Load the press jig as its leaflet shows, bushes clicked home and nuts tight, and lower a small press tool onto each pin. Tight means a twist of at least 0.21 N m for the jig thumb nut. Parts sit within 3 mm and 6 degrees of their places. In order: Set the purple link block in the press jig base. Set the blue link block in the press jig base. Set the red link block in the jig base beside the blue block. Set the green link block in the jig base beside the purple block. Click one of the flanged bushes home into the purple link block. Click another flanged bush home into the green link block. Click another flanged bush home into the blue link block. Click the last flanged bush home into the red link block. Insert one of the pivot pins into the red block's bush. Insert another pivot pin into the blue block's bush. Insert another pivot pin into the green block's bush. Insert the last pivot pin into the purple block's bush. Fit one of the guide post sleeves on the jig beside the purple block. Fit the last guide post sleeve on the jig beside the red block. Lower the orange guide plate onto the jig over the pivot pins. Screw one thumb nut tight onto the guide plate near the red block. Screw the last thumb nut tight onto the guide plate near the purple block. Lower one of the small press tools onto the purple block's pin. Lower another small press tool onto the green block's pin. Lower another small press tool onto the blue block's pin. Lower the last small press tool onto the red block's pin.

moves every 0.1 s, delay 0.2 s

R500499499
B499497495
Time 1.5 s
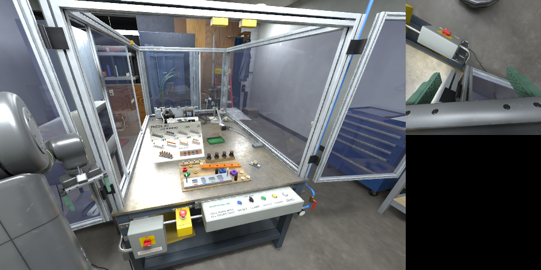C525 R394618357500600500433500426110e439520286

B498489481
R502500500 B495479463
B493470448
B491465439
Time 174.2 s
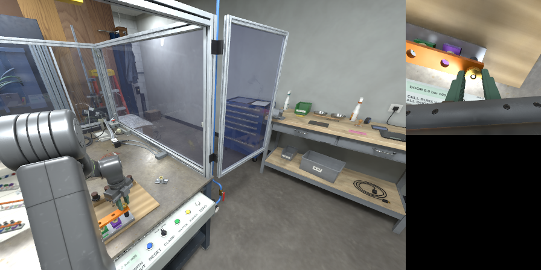C525 R408653378500600500551500586027e429532313

R499501500500514500500
hold
R500500499
hold
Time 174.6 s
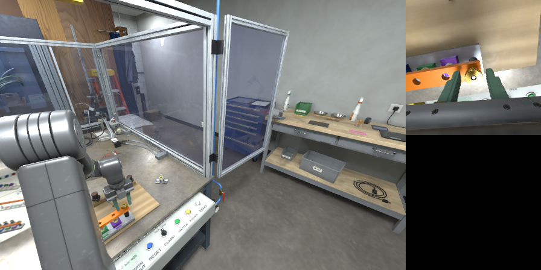C525 R408654378501600500574500568040e429532314

hold
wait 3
R500499499501477501500
R500499499500455501500
R501499499500446500500
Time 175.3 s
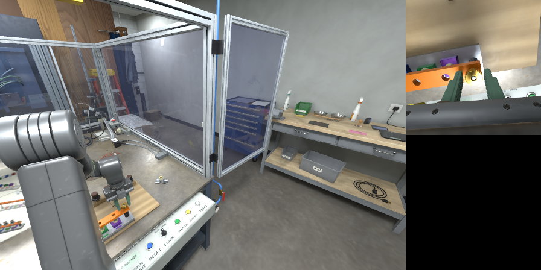C525 R408654378500600500571500570035e429532313

R500499499500444500500
R500499499500444500500
R500499499500444500500
R501499499501444500500
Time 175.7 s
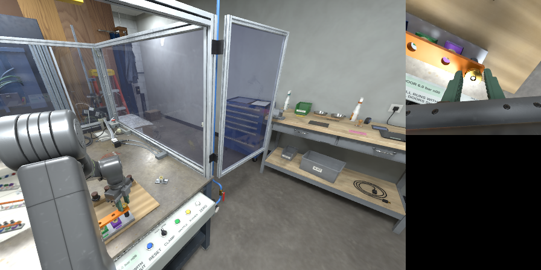C525 R408654378500600500499500600035e429532314

R501499499501445500500
R500499499500445500500
R500499499500444500500
R501499499500444500500
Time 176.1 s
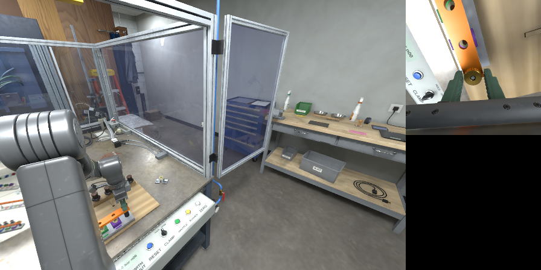C525 R408654378500600501426499568035e429532313

R501499499500445499500
R500499499500445499500
R500499499500444500500
R500499499500444500500
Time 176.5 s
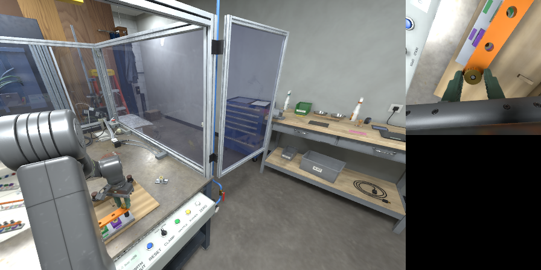C525 R408654378500600501400500492035e429532313

R500499499500445500500
R500499499500445500500
R501499499500444500500
R501499499500444500500
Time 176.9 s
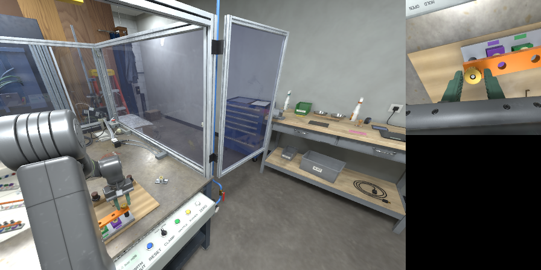C525 R408653378500600500438500422035e429532313

R500499499500444500500
R500499499501445500500
R500499498501445500500
R501499498500444500500
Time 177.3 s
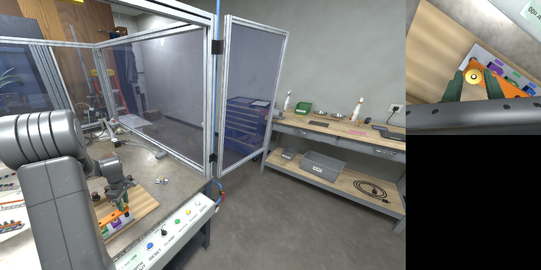C525 R408653378500600500516500401035e429532313

R501499499500444500500
R501499500500445500500
R500499499500445500500
R500499499500444500500
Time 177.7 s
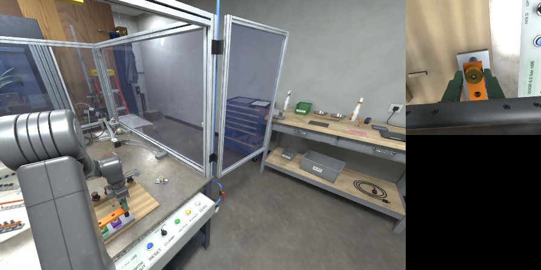C525 R408653378500600500583500444035e429532313

R500499499501448500500
R501499499501467500500
R501499499500488500500
hold
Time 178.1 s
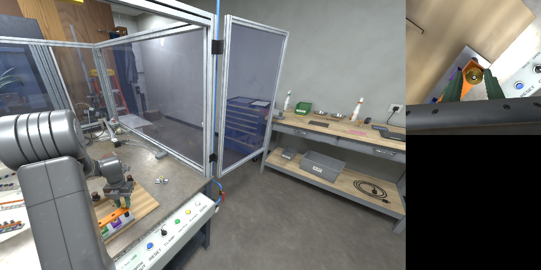C525 R408653378500600500599500517035e429532313

R500500499500500500482
hold
hold
hold
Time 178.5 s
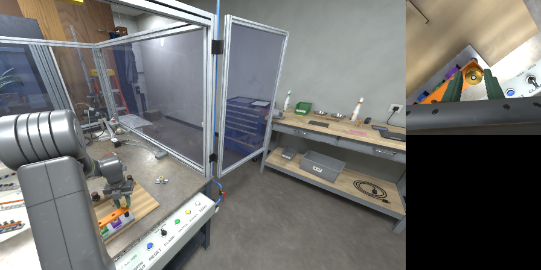C525 R408653378500600500598500522034e429532313

R500499499500504500500
R500499499500523501500
R500499499500544501500
R500499499500554500500
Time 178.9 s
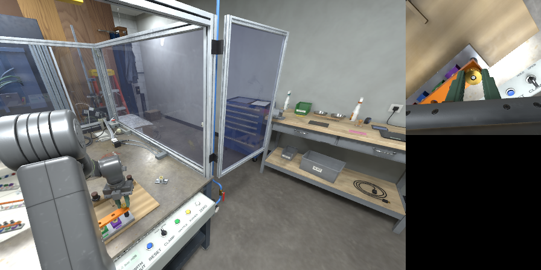C525 R408653378500600500599500516027e429532313

R499499499500555500500
R499499499500555500500
R499499499500555500500
R499499499500556500500
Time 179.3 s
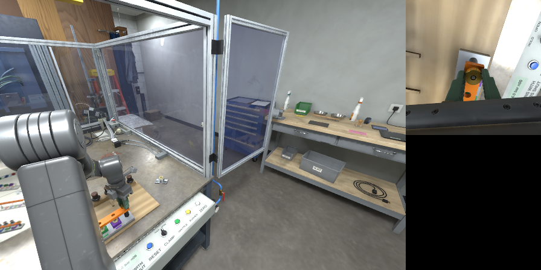C525 R408653378500600500581500442027e429532314

R499499499501556500500
R499499499501555500500
R499499499500555501500
R499499499500556501500
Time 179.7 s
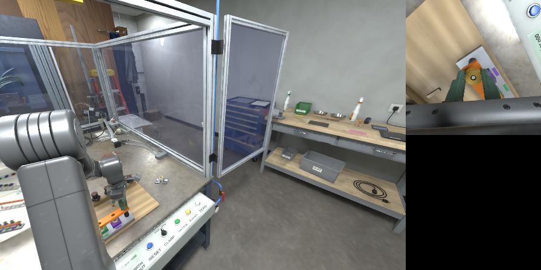C525 R408653378500600500513500401027e429532313

R499499500500556500500
R499499500500555500500
R499499500501555501500
R499499500501556501500
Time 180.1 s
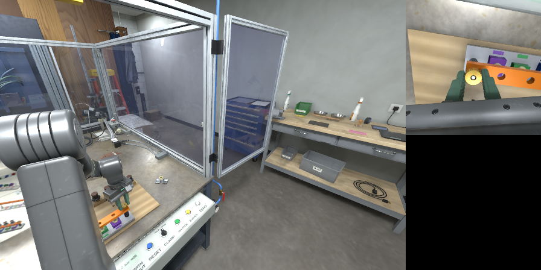C525 R408653378500600500436500423027e429532314

R499499500501556500500
R499499500500555500500
R499499500500555501500
R500499500501556500500
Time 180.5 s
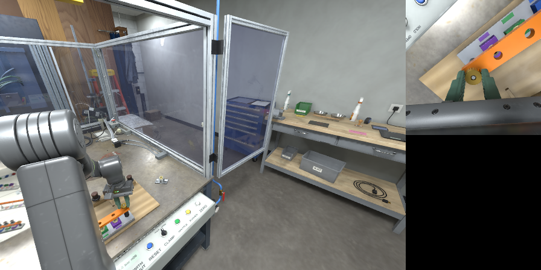C525 R408654378500600500400500494027e429532313

R500499500501556500500
R500499500501555500500
R500499500500555501500
R500499500501556501500
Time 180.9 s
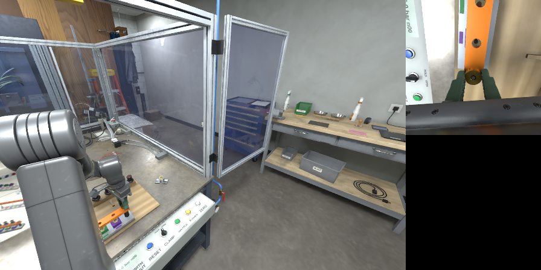C525 R408654378500600500428500569027e429532313

R500499500501556500500
R500499499500555500500
R500499499500555500500
R500499499501556500500
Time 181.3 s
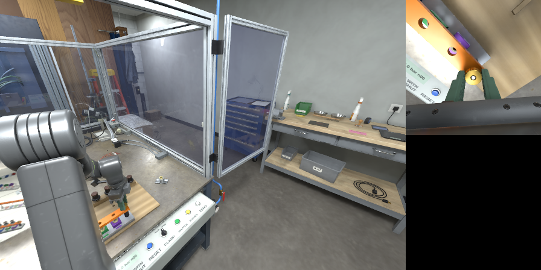C525 R408654378500600500501500600027e429532314

R500499499501552500515
R500499499500533500508
R500499499500514500500
hold
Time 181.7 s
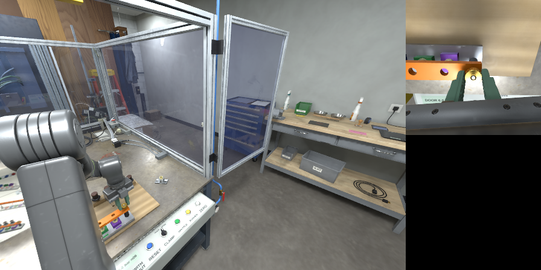C525 R408654378500600500570500572027e429532314

hold
hold
hold
hold
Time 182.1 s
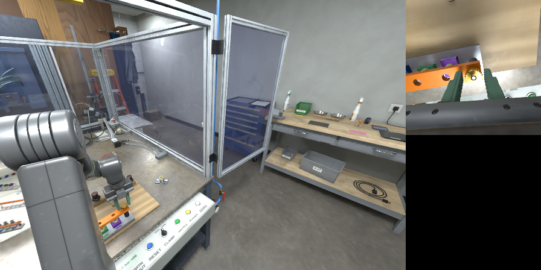C525 R408654378500600500574500567035e429532314

R501499499500477500500
R501499499500454500500
R500499499500445500500
R500499499500445500500
R500499499500444500500
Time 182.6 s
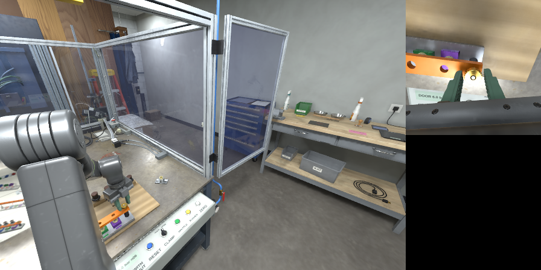C525 R408654378500600500530500596035e429532313

R501499499500444500500
R501499499500444500500
R501500499500445500500
R500500499500445500500
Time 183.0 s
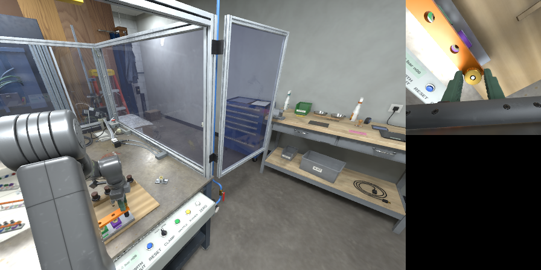C525 R408653378500600500450500586035e429532313

R500499499500444500500
R500499499500444500500
R501499499500445500500
R501499499500445500500
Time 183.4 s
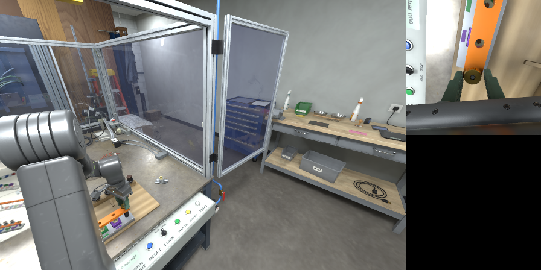C525 R408654378500600500402500522035e429532313

R500499498500444500500
R500499498500444500500
R500499499500445500500
R500499499500445500500
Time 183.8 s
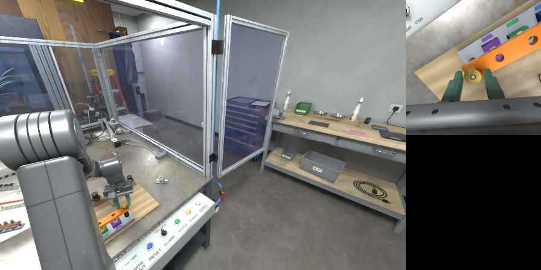C525 R408654378500600500417500444035e429532313

R500499499500444500500
R501499499501444500500
R501500499501444500500
R501500499500445500500
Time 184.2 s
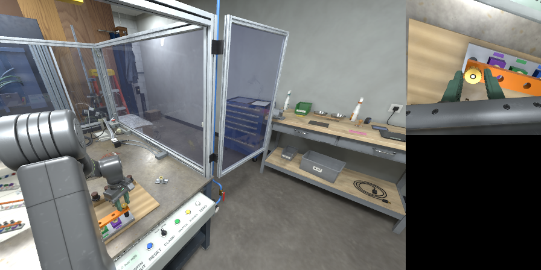C525 R408653378499600500485500401035e429532313

R500499499500445500500
R500499499500444500500
R500499499500444500500
R500499499501444500500
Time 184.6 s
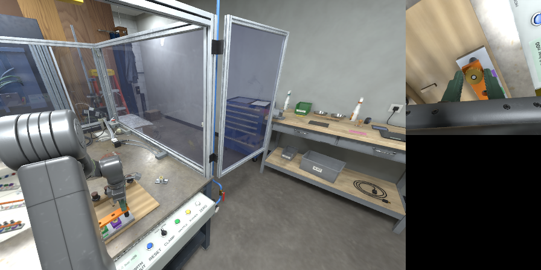C525 R408654378500600500562500422035e429532314

R501499499501445500500
R501499498500445500500
R501499499500448500500
R500499499500467500500
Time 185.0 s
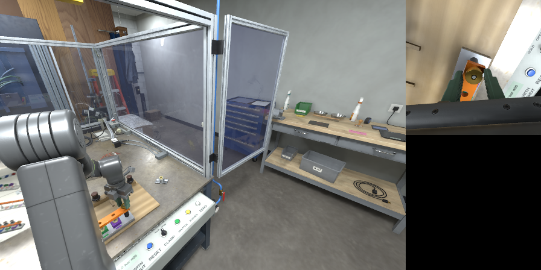C525 R408654378500600500600500492035e429532314

R500499499500488500500
hold
R501500499500500500482
hold
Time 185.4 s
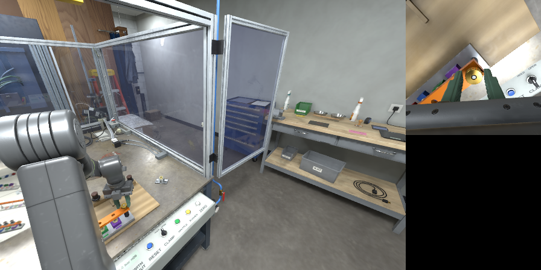C525 R408654378500600500598500522035e429532314

hold
R500499499
hold
hold
R500499499501504500500
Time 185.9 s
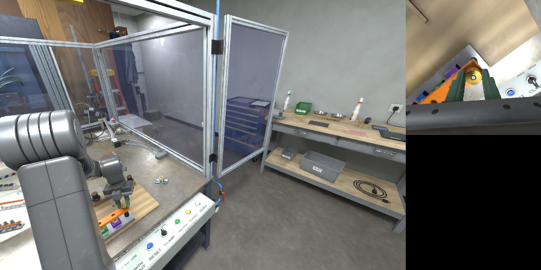C525 R408654378500600499598500522027e429532314

R500499499501523500500
R500499499500543500500
R500499499500553500500
R500499499500555500500
R500499499500556500500
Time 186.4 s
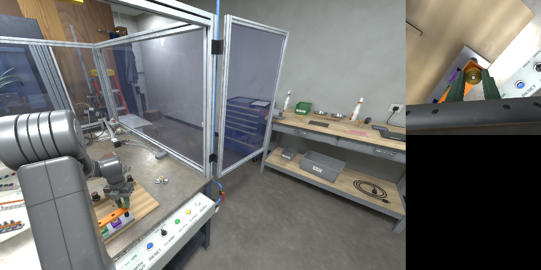C525 R408654378500600500598500480027e429532314

R500499499500556500500
R499499499500555500500
R499499499500555500500
R499499499500556500500
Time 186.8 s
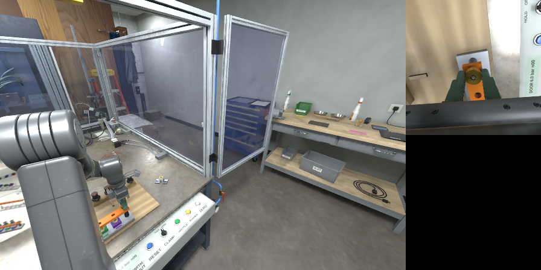C525 R408654378500600500552500414027e429532314

R499499499501556501500
R499499499501555501500
R499499499500555500500
R500499499500556500500
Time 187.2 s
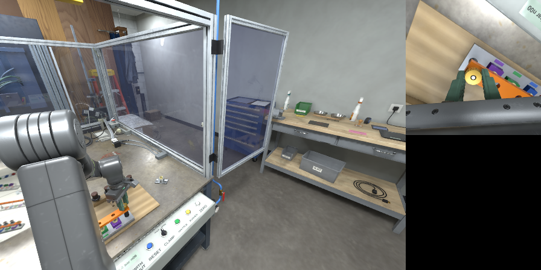C525 R408654378500600500473500404027e429532313

R500499499500556500500
R500499500500555501500
R500499500500555501500
R500499500501556500500
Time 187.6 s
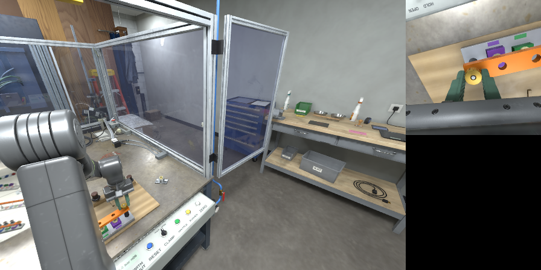C525 R408654378500600500411500454027e429532314

R500499499501556500500
R500499499500555500500
R500499499500555501500
R500499499500555501500
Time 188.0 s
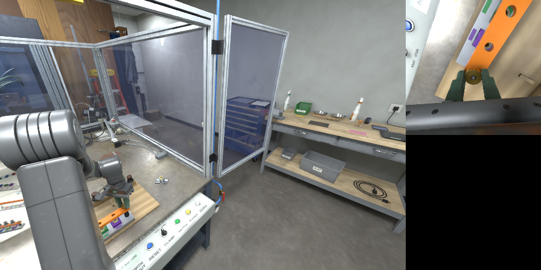C525 R408654378500600500406500534027e429532313

R500499499500556500500
R500499499500556500500
R500499499500555500500
R500499499500555500500
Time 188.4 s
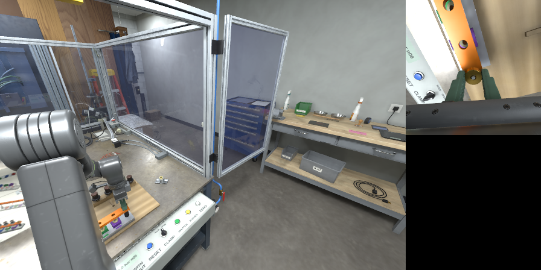C525 R408654378500600500461500592027e429532314

R500499499500556500500
R500499499500556500500
R500499499500552500514
R500499499500533500508
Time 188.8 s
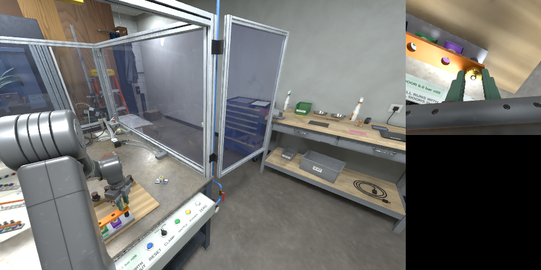C525 R408654378500600500541500591027e429532314

R500499499500513500500
R500499499500503500500
hold
hold
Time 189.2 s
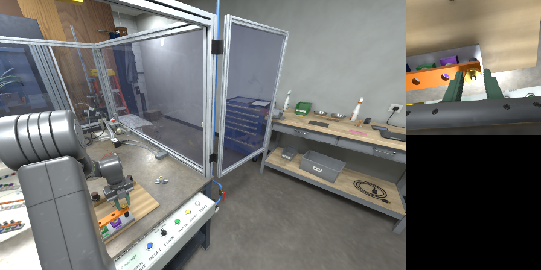C525 R408654378500600500573500568036e429532314

hold
hold
R500499499500477500500
R500499499500454500500
R501499499501445500500
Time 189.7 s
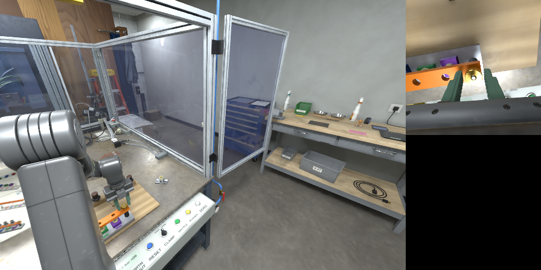C525 R408654378500600500564500577035e429532314

R501499499500445500500
R501499499500445500500
R500500499500444500500
R500499499500444500500
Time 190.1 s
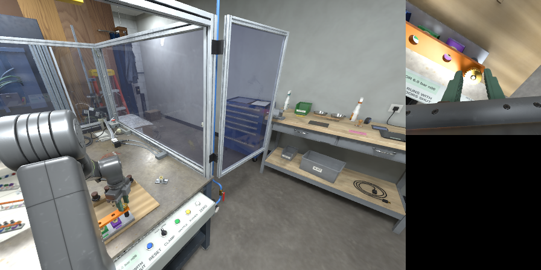C525 R408654378500600500489500599035e429532314

R500499499500444500500
R501499499500445500500
R501499499500445500500
R500499499500444500500
